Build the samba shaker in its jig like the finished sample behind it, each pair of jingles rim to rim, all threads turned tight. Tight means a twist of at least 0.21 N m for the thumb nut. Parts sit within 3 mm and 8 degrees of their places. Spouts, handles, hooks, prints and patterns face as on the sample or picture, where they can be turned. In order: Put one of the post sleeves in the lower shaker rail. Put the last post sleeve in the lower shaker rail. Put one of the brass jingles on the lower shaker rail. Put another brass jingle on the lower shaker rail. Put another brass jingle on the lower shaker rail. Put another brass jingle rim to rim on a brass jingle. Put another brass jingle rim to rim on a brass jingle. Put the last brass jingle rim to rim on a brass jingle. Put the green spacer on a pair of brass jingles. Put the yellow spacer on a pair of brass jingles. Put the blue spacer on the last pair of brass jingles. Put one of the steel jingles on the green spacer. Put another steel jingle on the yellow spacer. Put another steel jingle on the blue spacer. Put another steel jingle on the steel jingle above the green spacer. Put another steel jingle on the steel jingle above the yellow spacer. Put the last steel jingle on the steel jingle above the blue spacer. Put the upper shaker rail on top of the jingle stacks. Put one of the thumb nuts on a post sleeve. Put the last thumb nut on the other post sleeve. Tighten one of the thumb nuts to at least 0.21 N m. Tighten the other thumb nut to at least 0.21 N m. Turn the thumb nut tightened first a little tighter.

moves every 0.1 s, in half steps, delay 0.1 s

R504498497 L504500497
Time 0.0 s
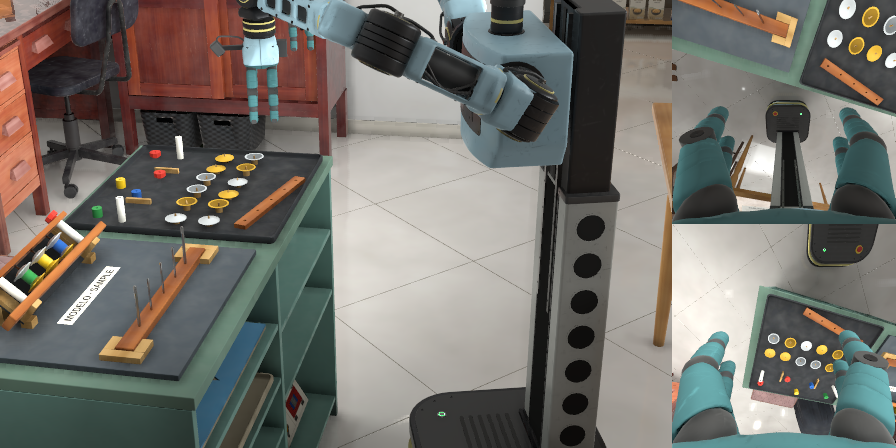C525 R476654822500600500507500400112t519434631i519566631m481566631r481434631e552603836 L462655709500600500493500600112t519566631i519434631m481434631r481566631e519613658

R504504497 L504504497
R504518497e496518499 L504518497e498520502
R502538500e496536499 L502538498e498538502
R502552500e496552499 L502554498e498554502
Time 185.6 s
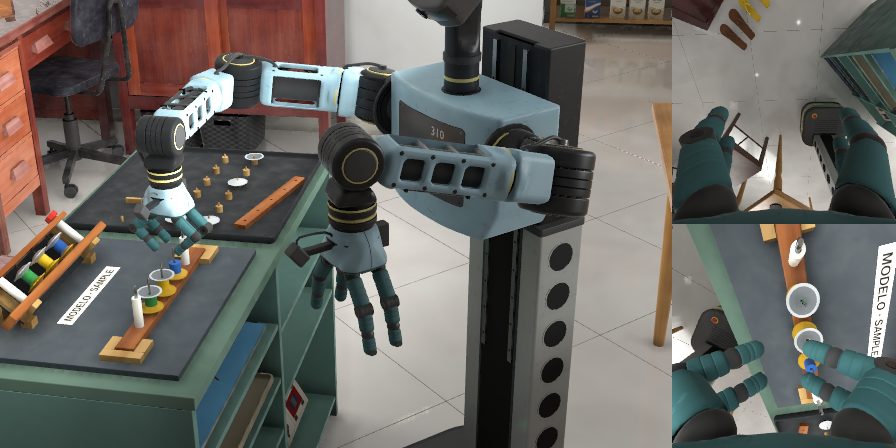C525 R423705655500600500408500540032t519475609i519524609m481524609r481476609e450649726 L502667531500600500449500586112t519566631i519434631m481434631r481566631e570633560

hold
hold
hold
hold
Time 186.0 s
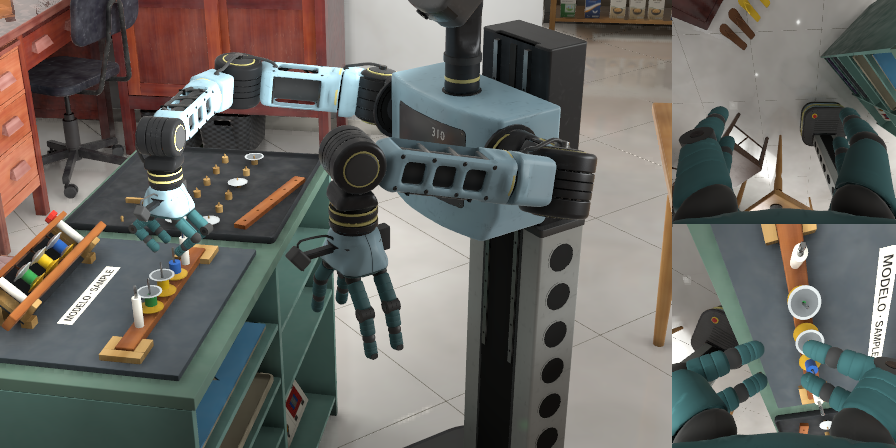C525 R423705654500600500408500540032t519475609i519524609m481524609r481476609e450649726 L502667530500600500449500586112t519566631i519434631m481434631r481566631e570633559

hold
R502500512500498500500
R505500523
R507502543500496500500
R509502563500496500500
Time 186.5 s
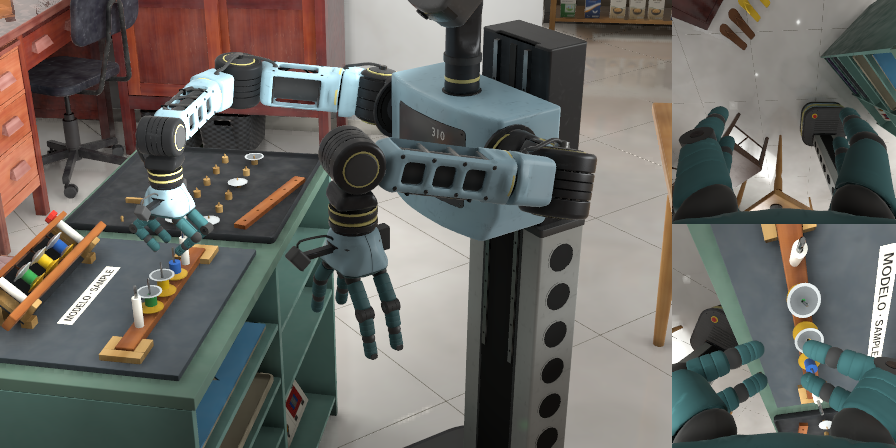C525 R423705655500600500408500539032t519475609i519524609m481524609r481476609e450649728 L502667530500600500449500586112t519566631i519434631m481434631r481566631e570633559

R512504587500496500500
R515504609500496500500
R517506631500496500500
R519508649500494498500
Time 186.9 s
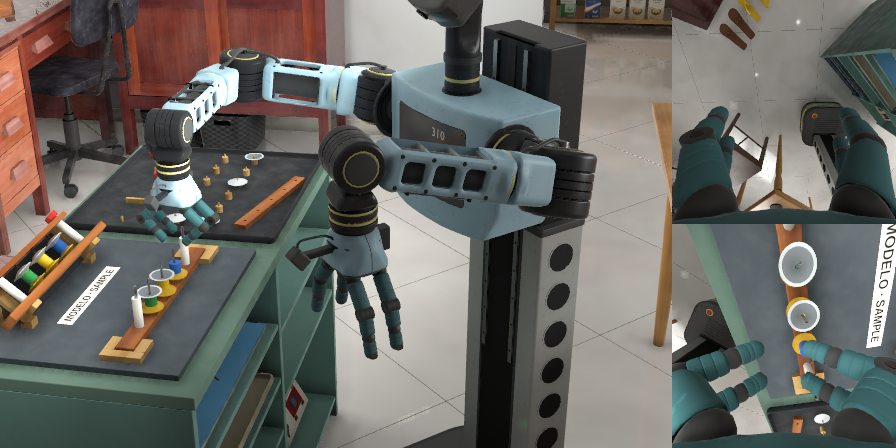C525 R425706668499600500407499537032t519475609i519524609m481524609r481476609e451650741 L502667530500600500449500586112t519566631i519434631m481434631r481566631e570633559

R522508663
R523510669502496498500
R526512672502496500500
R526516672504496499500
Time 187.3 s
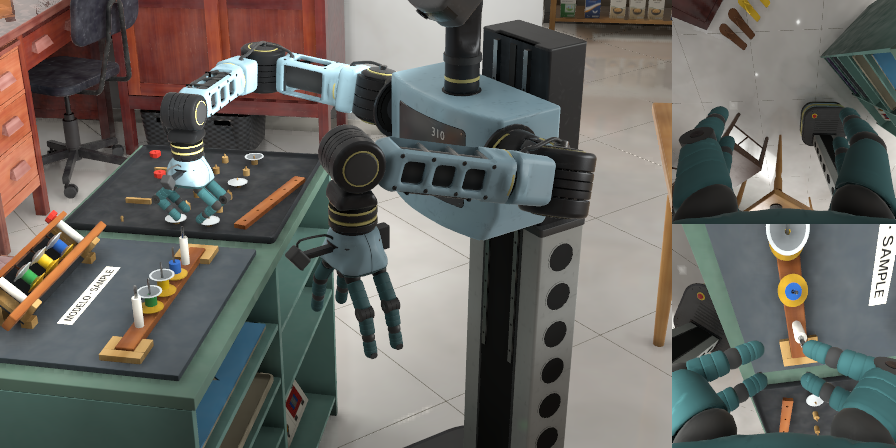C525 R428707694499600499406500535032t519475609i519524609m481524609r481476609e461653764 L502667531500600500449500586112t519566631i519434631m481434631r481566631e570633559

R526516672504496499500
R523516671504496497500
R523516671502496498500e621532571
R523516671502494498500e620532559
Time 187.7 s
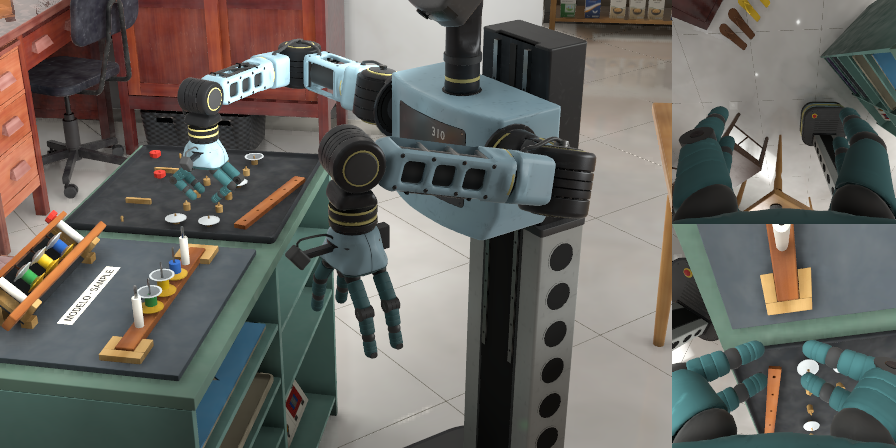C525 R431710722499600499405499532032t519475609i519524609m481524609r481476609e480658782 L502667531500600500449500586112t519566631i519434631m481434631r481566631e570633560

R523518671e613530544
R526518672502496500500e611526532
R524516673502496500500e596520521
R524516673502496500500e589516514
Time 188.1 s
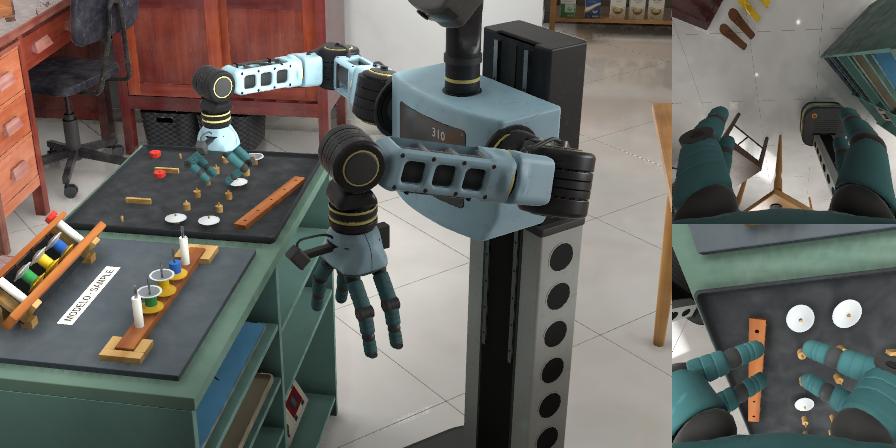C525 R435713751500600499405500530032t519475609i519524609m481524609r481476609e500663791 L502667531500600500449500586112t519566631i519434631m481434631r481566631e570633560

R524518673504496499500e571510508
R526518672504496499500e558506504
R526516672504496499500e539502502
R525516670502496500500e525502501
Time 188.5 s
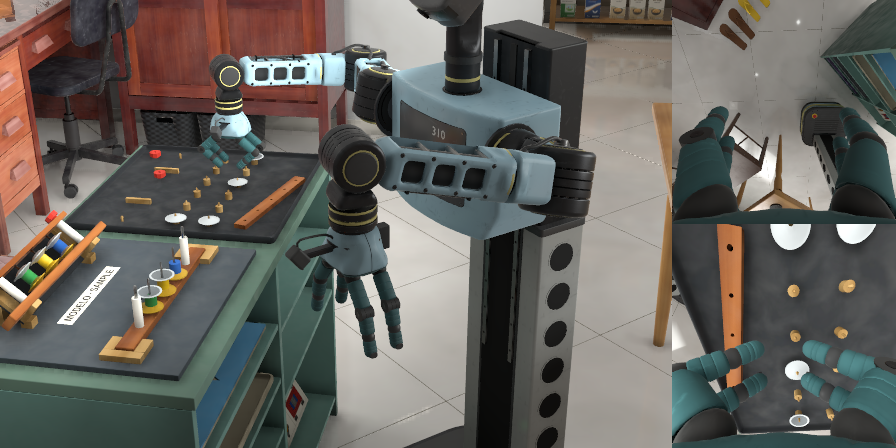C525 R438715780500600499404500527032t519475609i519524609m481524609r481476609e514666793 L502667531500600500449500586112t519566631i519434631m481434631r481566631e570633559

R523516669502494500500
R522516665
R522516653504496501500
R520518635504496501500
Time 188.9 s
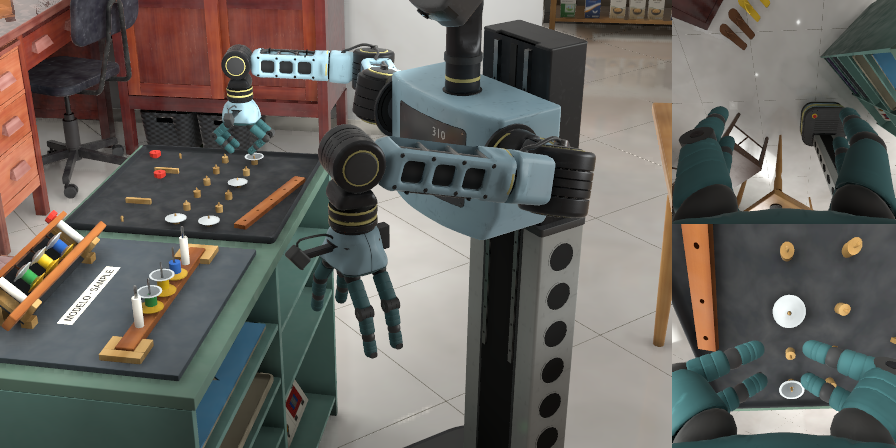C525 R442718808500600499403501524032t519475609i519524609m481524609r481476609e517666793 L502667531500600500449500586112t519566631i519434631m481434631r481566631e570633560

R517526609504496501500
R515532581502496500500
R508534549502496500500
R505530523
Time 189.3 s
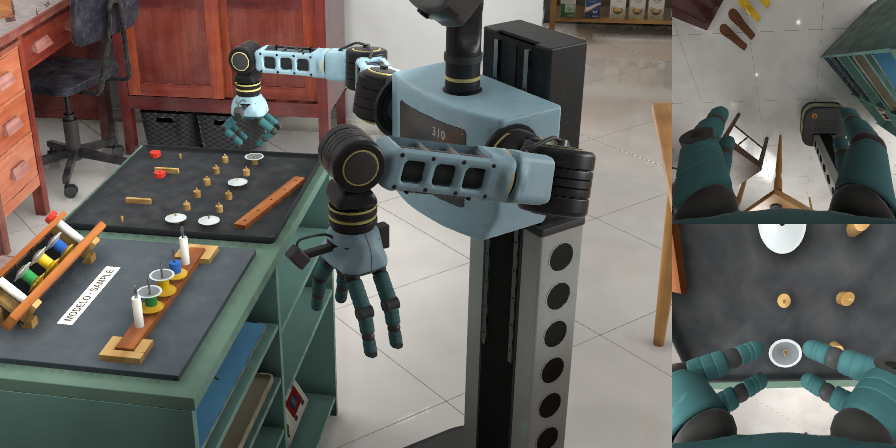C525 R445723827500600499403500522032t519475609i519524609m481524609r481476609e513665793 L502667531500600500449500586112t519566631i519434631m481434631r481566631e570633560

hold
R503508504
hold
hold
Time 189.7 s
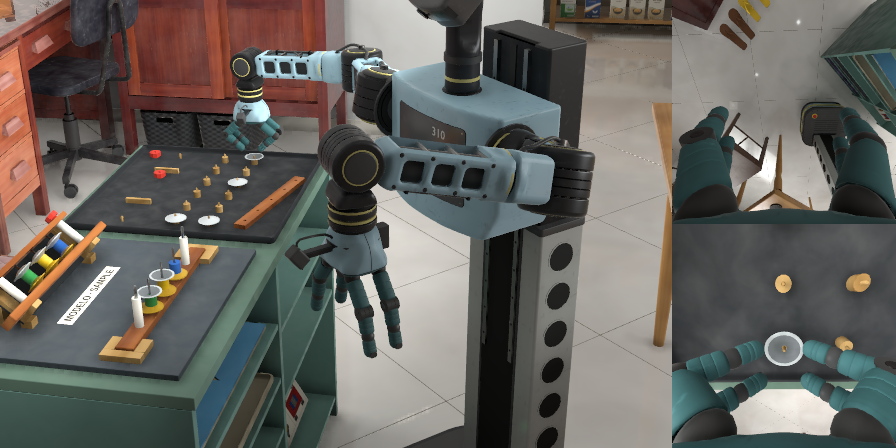C525 R445727830500600500402500521032t519475609i519524609m481524609r481476609e511665793 L502667531500600500449500586112t519566631i519434631m481434631r481566631e570633560

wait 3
R504498497
hold
R504498497
hold
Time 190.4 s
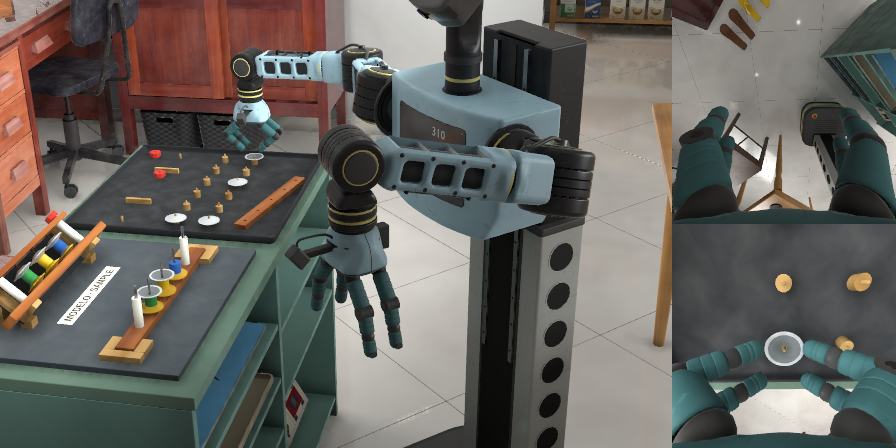C525 R445727830500600500402500521032t519475609i519524609m481524609r481476609e511665793 L502667531500600500449500586112t519566631i519434631m481434631r481566631e570633560

hold
R502510500
R500520500
R500526498
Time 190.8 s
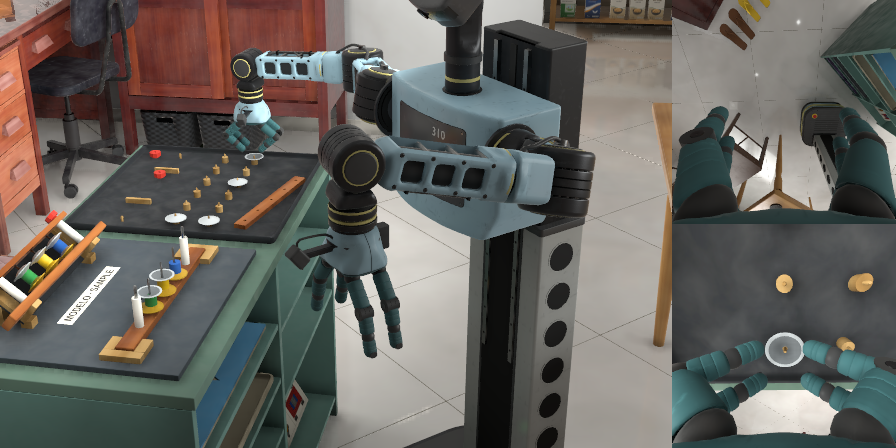C525 R445728830500600500402500521032t519475609i519524609m481524609r481476609e511666793 L502667531500600500449500586112t519566631i519434631m481434631r481566631e570633560

R500524500
R502518500
R502512500
hold
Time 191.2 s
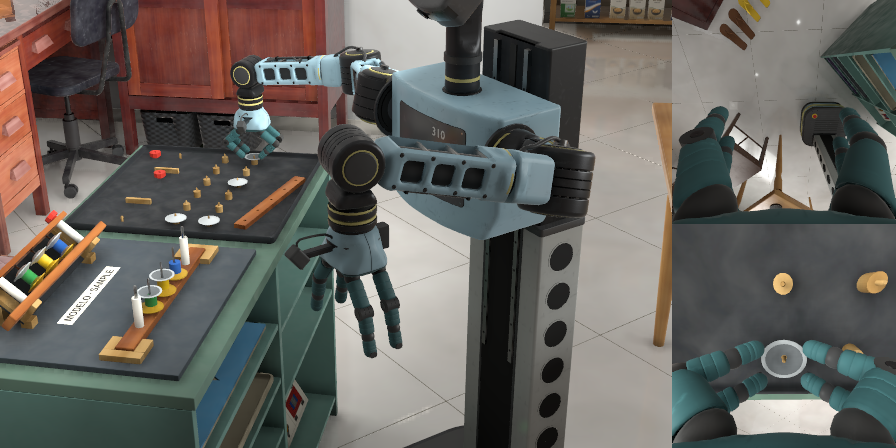C525 R445732830500600500402500521032t519475609i519524609m481524609r481476609e511666793 L502667531500600500449500586112t519566631i519434631m481434631r481566631e570633560

hold
hold
Rt500505500i500495500m500495500r500505500
hold
Rt500505500m500495500r500505500
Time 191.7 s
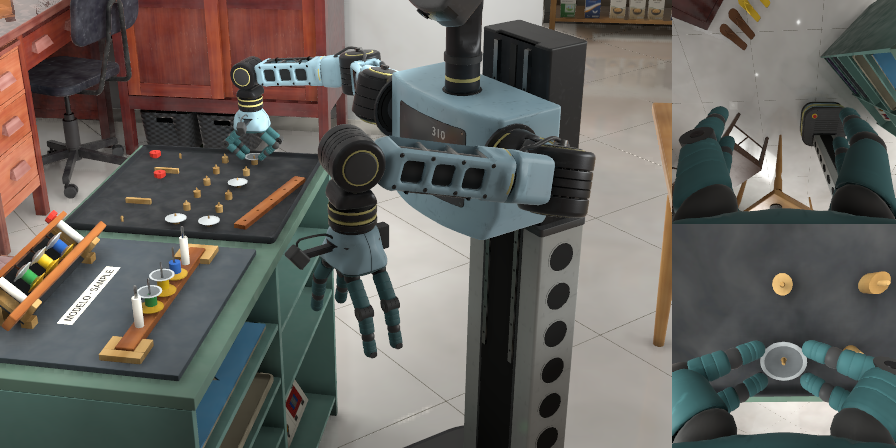C525 R445732830500600500402500521029t519477609i519522609m481523609r481477609e510667793 L502667531500600500449500586112t519566631i519434631m481434631r481566631e570633560

Rt500505500i500495500m500495500r500505500
Rt500501500i500499500m500499500r500501500
Rt500501500i500497499m500497499r500503499
Rt500501499i500497499m500497499r500503499
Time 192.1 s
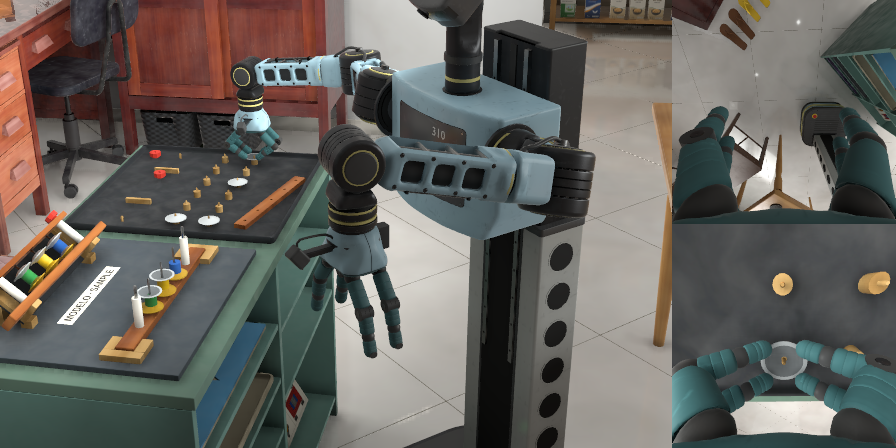C525 R445732830500600500402500521020t519482609i519518609m481519609r481481609e510667793 L502667531500600500449500586112t519566631i519434631m481434631r481566631e570633560

Rt500502499
hold
hold
R502492500
R502482500
